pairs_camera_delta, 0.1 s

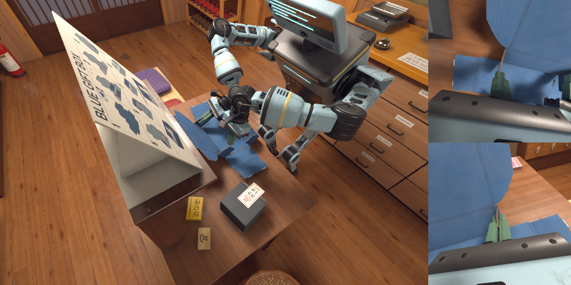R -61 -101 999, -79 55 26, -39 -79 48, 2. L 67 -3 857, -16 69 71, -53 -67 53, 0. Base. Camera 784, -1 -61 -79

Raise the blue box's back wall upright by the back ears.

R: position x=+0 y=+0 z=+0 rotation rx=-0.4 ry=-0.2 rz=+0.3 grip=-2 | L: position x=-3 y=+7 z=+4 grip=+1
